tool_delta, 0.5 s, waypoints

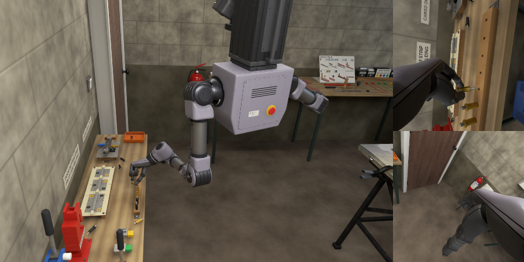R 387 676 1807, 0 100 0, -46 0 89, 96, tips 15 -12 123, 26 105 124, 5 106 125, -16 106 122, -40 102 103. L -265 980 1275, -26 78 -57, 91 0 -41, 1, tips 14 -35 124, 21 -56 125, 5 -45 63, -12 -43 56, -28 -40 51. Base. Camera 1892, 3 46 89, 100 -5 0

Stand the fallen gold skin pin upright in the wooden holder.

R500500500500500500500 L503511479506434471499t502493498i500507497m500500500r500500500l500500501 B500500500
